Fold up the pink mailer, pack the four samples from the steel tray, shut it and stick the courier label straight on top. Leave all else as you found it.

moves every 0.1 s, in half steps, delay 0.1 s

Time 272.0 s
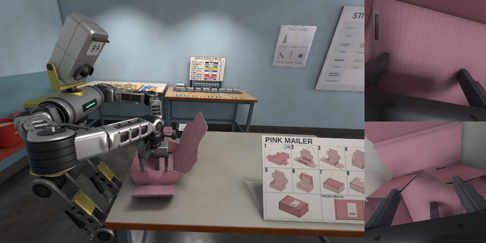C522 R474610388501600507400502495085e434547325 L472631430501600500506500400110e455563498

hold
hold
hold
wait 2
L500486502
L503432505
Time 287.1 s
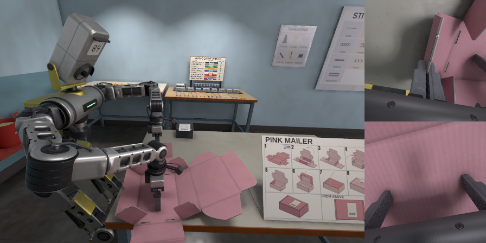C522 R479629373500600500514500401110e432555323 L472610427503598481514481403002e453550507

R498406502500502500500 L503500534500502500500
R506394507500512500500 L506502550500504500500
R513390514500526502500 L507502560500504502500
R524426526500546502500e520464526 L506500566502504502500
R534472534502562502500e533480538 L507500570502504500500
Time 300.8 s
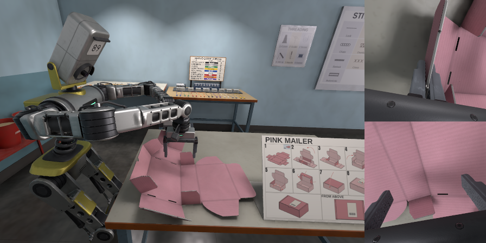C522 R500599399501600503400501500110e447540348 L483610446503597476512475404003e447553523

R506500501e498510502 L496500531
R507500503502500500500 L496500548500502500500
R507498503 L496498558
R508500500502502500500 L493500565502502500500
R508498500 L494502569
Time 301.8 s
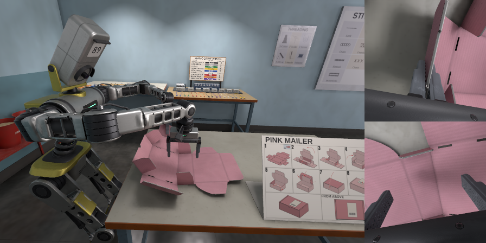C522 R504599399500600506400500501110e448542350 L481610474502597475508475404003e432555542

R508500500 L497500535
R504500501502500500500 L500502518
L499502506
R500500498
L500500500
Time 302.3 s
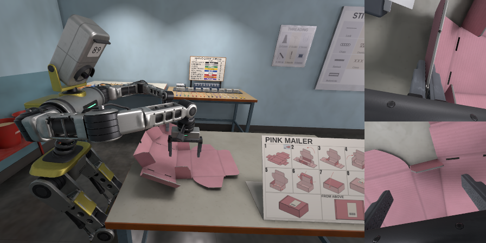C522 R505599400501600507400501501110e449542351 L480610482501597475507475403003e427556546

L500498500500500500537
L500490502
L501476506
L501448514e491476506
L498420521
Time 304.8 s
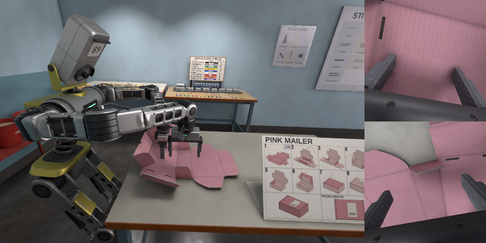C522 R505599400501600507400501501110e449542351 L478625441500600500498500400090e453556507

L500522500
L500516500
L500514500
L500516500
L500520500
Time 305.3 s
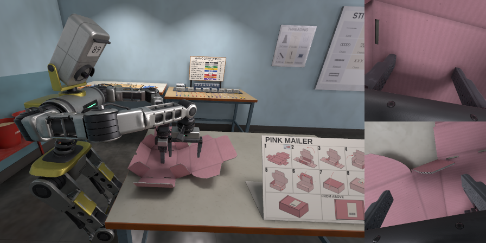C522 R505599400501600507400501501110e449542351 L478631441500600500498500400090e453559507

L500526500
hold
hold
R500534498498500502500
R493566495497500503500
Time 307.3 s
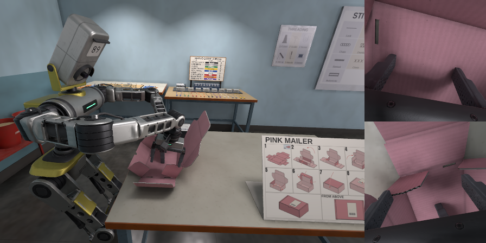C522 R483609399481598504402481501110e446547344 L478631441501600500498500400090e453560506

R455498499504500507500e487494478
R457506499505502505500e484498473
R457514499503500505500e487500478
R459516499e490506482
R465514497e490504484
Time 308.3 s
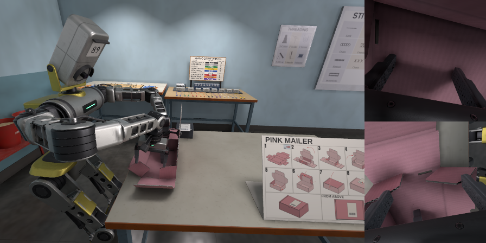C522 R469610399488599507401488500110e440545334 L478631441501600500498500400090e453560506

R536510498501502485500
R535512499499502486500
R531516500498500488475
R520526500
R508534498500500498460
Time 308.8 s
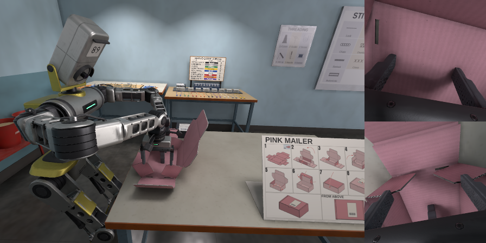C522 R476610399499600507400499501092e440544334 L478631441501600500498500400090e453560506

R504532499500500500475
R503530497500500500479
hold
R504520499
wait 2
L500502500500500502480
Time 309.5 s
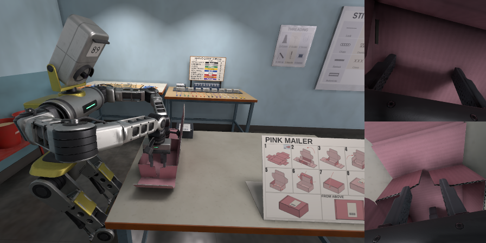C522 R477612399501600507400501501046e440546334 L478631441501600500498500400090e453560506

R503520497 L500472500500500502472
L498430500
L495402505498496500500
L488410513498480500500
L484430520498460498500e486456532
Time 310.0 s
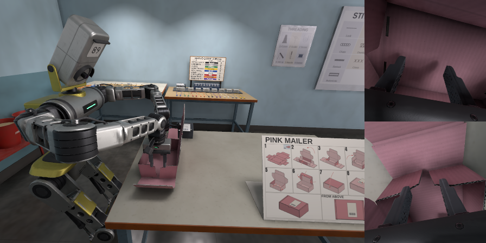C522 R477613399501600507400501501046e440546334 L477618441500600499499499400062e453553509

L477452525498438498500e483464536
L472468531496422499500
L470476533493414497500
L471480535493412497497
L471488539493412497500
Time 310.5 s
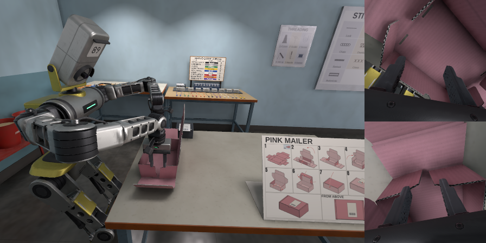C522 R477613399501600507400501501046e440546334 L470604449504600497555495417062e448545519

L472498541496412499500
L472506543496412499500e472492541
L475508544495414497500e468490544
L475510546493414497500
L477512544493416497500
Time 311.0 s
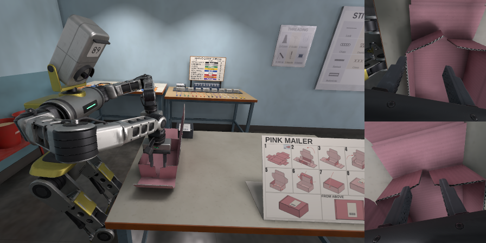C522 R477613399501600507400501501046e440546334 L462603460510599497598489484059e440543531

L483524536496428499500
L489540527498446500500
L499560513498470500500
L509570502
L512554498
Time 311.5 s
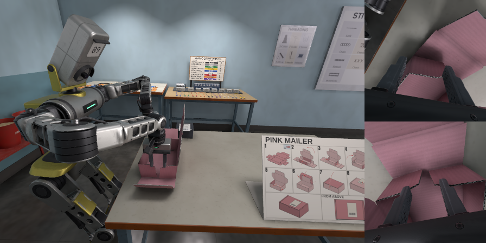C522 R477613399501600507400501501046e440546334 L458612468513599499591489540059e435547538

L510530492
L511512477e521498473
L512502463500500500507
L511498455
L507500456
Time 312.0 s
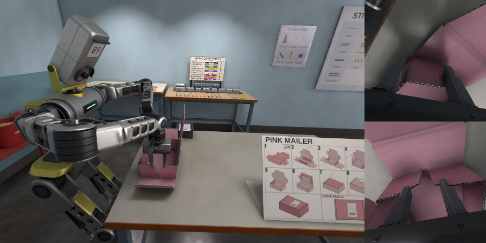C522 R477613399501600507400501501046e440546334 L461620464513599499591488541064e440550533

L504502471
hold
hold
hold
hold
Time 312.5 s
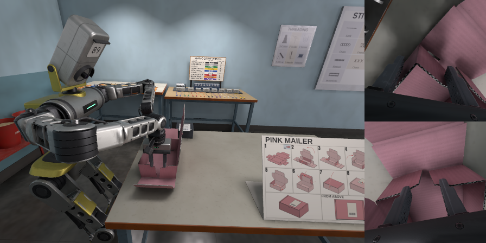C522 R477613399501600507400501501046e440546334 L461620458513599499591489541066e444550528

hold
hold
hold
L504502501
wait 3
L498502482
L495502466502502500493
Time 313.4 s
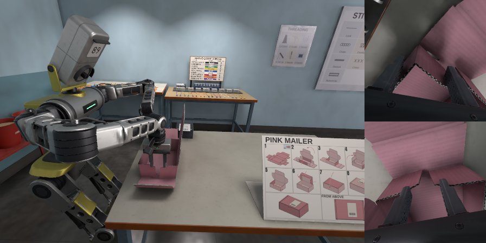C522 R477613399501600507400501501046e440546334 L462620458513599499591489541066e443550528

L493502465502508500500
L490502473502516500481
L490502482502526502500
L491502488504532501485
L492502493504532501500
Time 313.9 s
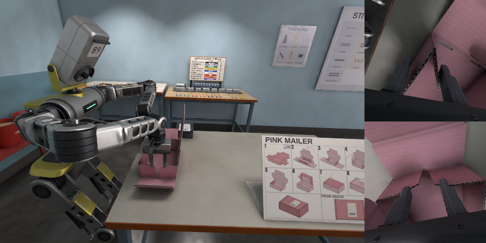C522 R477613399501600507400501501045e440546334 L459620450513599500596488527032e447550521

L493504495504530499490
L493504495502528500487
L493502497502524502488
L498502498502514502500
L500502500500502500497
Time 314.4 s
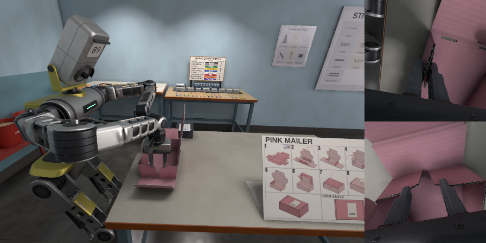C522 R477613399501600507400501501046e440546334 L457620449513599499599487501011e448550520

L502500502498488500500e498494502
L507500503498474500510
L513500505496462501500
L519498510494454501529
L518500519494458501500
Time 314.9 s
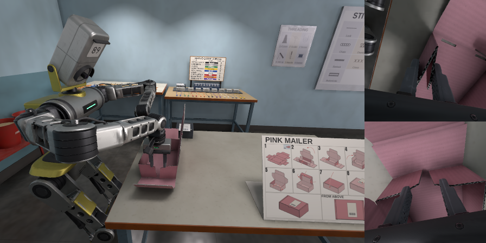C522 R477613399501600507400501501046e440546334 L458620450513599499597487522035e448550520

L518500527496468501519
L512500538498484500500
L508500547500496500506
L502502549
L497498542
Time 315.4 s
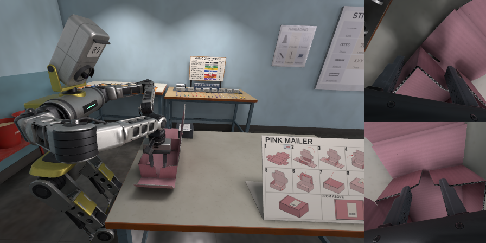C522 R477613399501600507400501501046e440546334 L461620460513599499591488541067e443551529

L494476528
L491452514e483470516
L491428504e487458507
L490420502e487456505
L494448501e491472504
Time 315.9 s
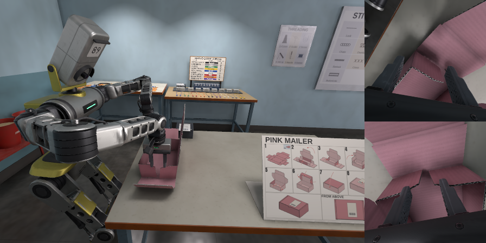C522 R477613399501600507400501501046e440546334 L459607465513599499591488540067e437545535

L500482500e498494500
hold
hold
L513492514497534495469
L526480527496570491500
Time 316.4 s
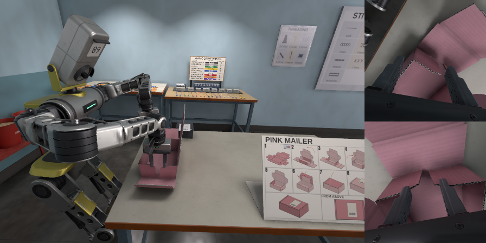C522 R477613399501600507400501501046e440546334 L458603466513599499592488537067e436542536

R502520500498500502500 L530474535496584489500
L530476535493586487500
L530478537493588487500
L533482538495586487491e454514534
L534490544495586487500e459512527
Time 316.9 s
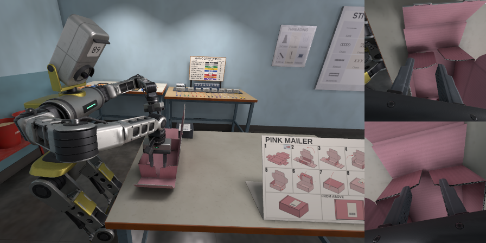C522 R477613399501600507400500501046e440546334 L466596475517597480590477463027e423547548

L535498548496586489500e468512521
L536504552496586489500
R502520500498500502496 L536508554495588487500
L536510556495588487500
R504522501500502502500 L534512556493580487496
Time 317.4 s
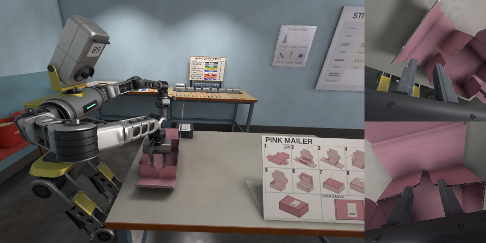C522 R477613399500600507400500501040e440546334 L475596489506594465533465412027e416550553

R505524503 L522532565487544495500
R505528503500500502494 L509558572482506502492
R505534503 L502578549479490507500
R505532503498500500496 L501586514479486507493
R504532501 L503584477479486508500
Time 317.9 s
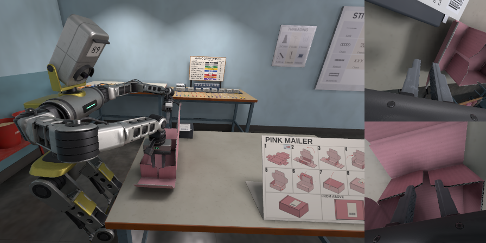C522 R477614400501600507400500502028e441546334 L478609504499587450513451414010e412557555

L503574454481488508500e515520493
L501562438485492507500
L503548436487492505500
L501530457
hold
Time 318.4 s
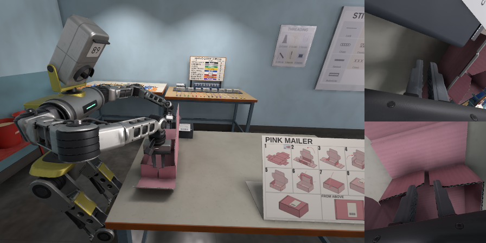C522 R477614400502600507400501502027e441547335 L478626491499578437524439424010e415563553

hold
hold
hold
hold
L506502499
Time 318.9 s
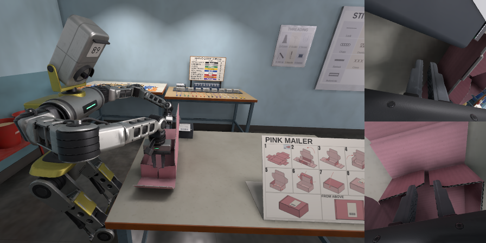C522 R477614400502600507400501502027e441547335 L478626490499578437524439424010e416563553

hold
L504502499
hold
hold
L503496477498500502500
L503488454497498503509
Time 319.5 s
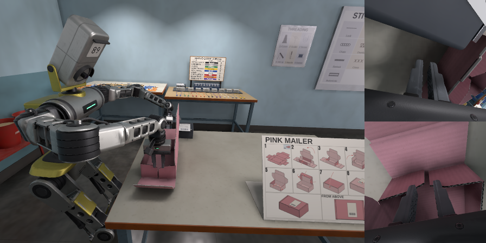C522 R477614400502600507400501502027e441547335 L478626490499578437524439424010e416563553

L501482455
L499478465498500500524
L498480472495498503500
L499484474491496506514
L496488472488494509500
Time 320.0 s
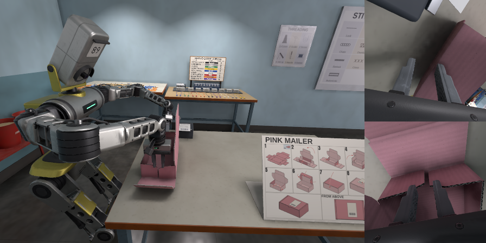C522 R477614400501600507400501502026e441547335 L478620481499575434526436427045e418563552

L496492470488492509507
L495492466488494509500
L496492464489494506500
L499496474
L500502490
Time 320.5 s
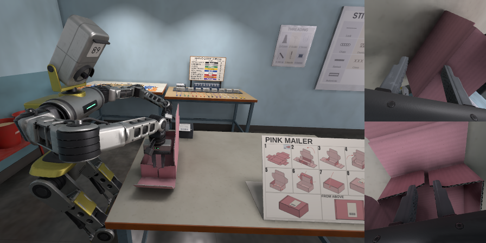C522 R477614400501600507400501502026e441547335 L476615473499567425534430437054e418564552

hold
hold
L520496471504504499500
L535486445510506498500e556484466
L530484440517508494500
L512488450522510489503
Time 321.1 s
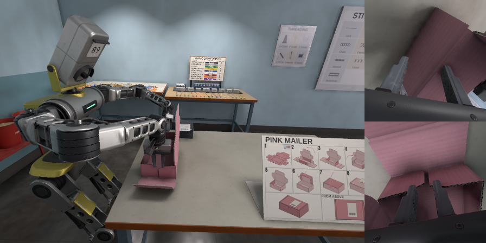C522 R477614400501600507400501502026e441547335 L480613467498569427532431434053e424563548

L499496455528514486500
L495502456532518487506
L495508466534520487500
L496510480536522486500
L496520491537522484500
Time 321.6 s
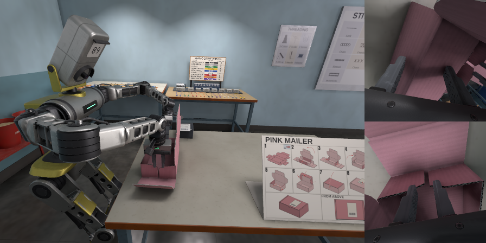C522 R477614400501600507400501502026e441547335 L480612456499585448514448416062e435555539

L497528497537520480492
L500532500536512476500
L504534501534502476486
L507536505530496475500
L508536507527496474485
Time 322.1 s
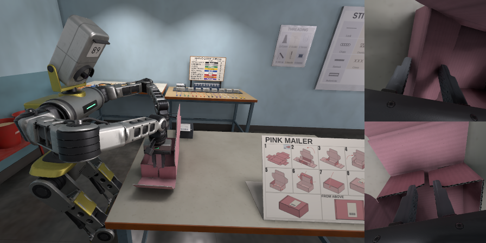C522 R477614400501600507400501502026e441547335 L479618455512597479495479402043e442549530

L509536514525494472500
L509534512519494473489
L508532517511494473500e506504491
L509532514503498475490
R499528496499500504500 L507532515502498481490
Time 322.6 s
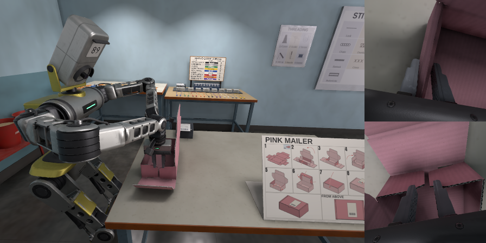C522 R477614400502600507400501502027e441547335 L481624458538593498497499400019e445547524

L507534513500498490493
L504534511
L504532509502498502504
R504504501500500500500 L504504499500500502500
L504502499
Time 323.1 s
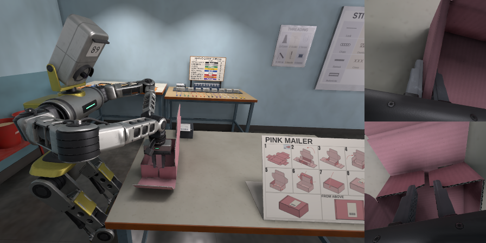C522 R477614400502600507400502502027e441547335 L481626459549587498496500400011e445549525

hold
hold
hold
L502518510500498500500
L501532514502498500486
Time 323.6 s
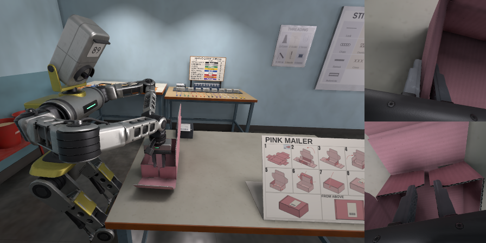C522 R478614400502600508400502502028e441546335 L481626459548588497496499400014e445549525

L500534518502498502500
L500534520
L500540518
L500546518500498502497
L499546516
L501546514
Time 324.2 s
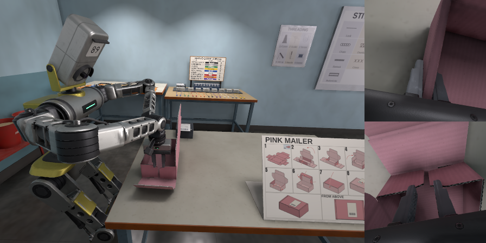C522 R477614400503600508400502502028e441546335 L482627459548588498496500400009e445550526

L501546514500498502509
L501544512
hold
hold
R504494501498500502506 L504530511
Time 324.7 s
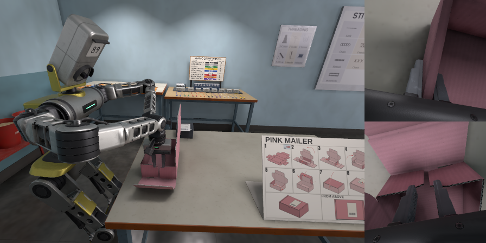C522 R477614400502600508400502502028e441547335 L481628459545589497496499400010e445550526

R503478497500498502500 L504524509
R501450484502488498497 L504522509
R497428468505474493500
R492436453508448488500 L504522507503498493500
R490458445511424483500
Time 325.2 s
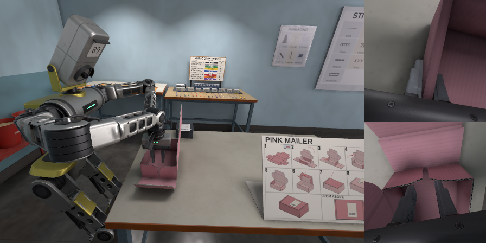C522 R477604396503599509400504492030e437543330 L481628459545589498497499400010e445550526

R491474439512412481500
R493482436514408481496e432516441
R500492431514408481500
R507498427514408479500
R510506424512410481500
